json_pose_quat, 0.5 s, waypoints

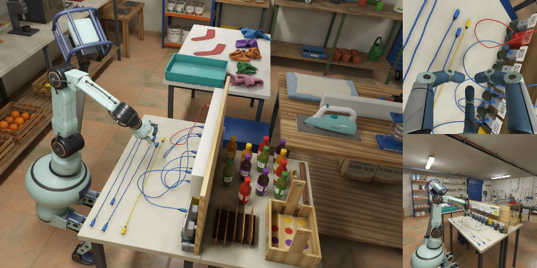R 419 23 156, 34 47 -81, 94 -8 34, 20, tips 0 -18 133, 15 9 133, -16 9 132. Base. Camera 792 -1214 1165, -9 79 -60, 98 17 8
{"arm": {"position": [0.419, 0.023, 0.156], "rotation": [0.049, -0.672, -0.675, -0.302], "gripper": 0.020, "thumb": [0.000, -0.018, 0.133], "index": [0.015, 0.009, 0.133], "middle": [-0.016, 0.009, 0.132]}, "base": [0.000, 0.000, 0.000]}

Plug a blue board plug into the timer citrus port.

{"arm": {"position": [0.404, 0.124, 0.056], "rotation": [0.139, -0.490, -0.822, -0.257], "gripper": 0.021, "index": [0.016, 0.009, 0.133], "middle": [-0.017, 0.009, 0.132]}}
